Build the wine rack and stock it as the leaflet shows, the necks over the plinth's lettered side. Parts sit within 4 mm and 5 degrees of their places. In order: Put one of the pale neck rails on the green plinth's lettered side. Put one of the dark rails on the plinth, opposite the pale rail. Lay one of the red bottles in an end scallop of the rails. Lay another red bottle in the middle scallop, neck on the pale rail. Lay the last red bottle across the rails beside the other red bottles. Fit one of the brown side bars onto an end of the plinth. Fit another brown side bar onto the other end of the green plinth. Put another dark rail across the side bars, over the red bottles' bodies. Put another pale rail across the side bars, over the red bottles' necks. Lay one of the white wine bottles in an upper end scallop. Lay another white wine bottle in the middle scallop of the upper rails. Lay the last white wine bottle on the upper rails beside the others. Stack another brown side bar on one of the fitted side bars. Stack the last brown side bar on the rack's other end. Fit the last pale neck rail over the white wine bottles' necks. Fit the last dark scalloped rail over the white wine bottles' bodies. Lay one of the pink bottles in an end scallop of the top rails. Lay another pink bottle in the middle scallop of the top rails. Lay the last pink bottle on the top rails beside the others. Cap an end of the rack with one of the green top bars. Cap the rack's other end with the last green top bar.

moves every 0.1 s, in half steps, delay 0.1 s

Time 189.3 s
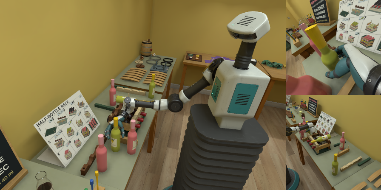C529 R475700469518558420403500478071t515503625i521590626m504589625r487590622l472591609e566652501

Rt500504500i500496500m500495500r500496500l500494500
Rt500504500i500496500m500495500r500496500l500494500
Rt500504500i500496500m500495500r500495500l500496500
Rt500504500i500496500m500495500r500495500l500495500
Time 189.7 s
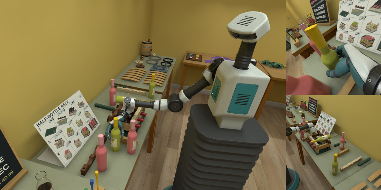C529 R475700469518558420403500478062t515508625i521585626m504583625r487586622l472584609e566652501

Rt500504500i500496500m500499500r500495500l500495500
Rt500504500i500495500m500501500r500495500l500495500
Rt500499500i500495500r500495500l500495500
Rt500499500i500495500r500495500l500495500
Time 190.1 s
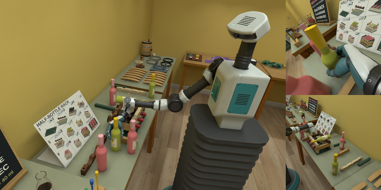C529 R475700469518558420403500478055t515511625i521581626m504581625r487581622l472578609e566652501

Rt501512499i500494499m500496499r500497500l500501500
Rt502527496i500489498m500493499r500497499
Rt503537491i500484497m500490498r500495499
Ri500483497
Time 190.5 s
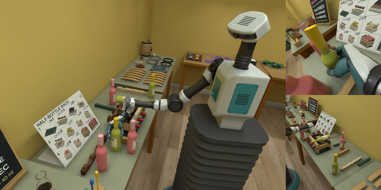C529 R475700469518558420403500478051t515513624i521578625m504580625r487577622l472577609e566652501

R501496497t502536491i499480496m500489498l500498500
hold
R501494497
R501490497r501495499
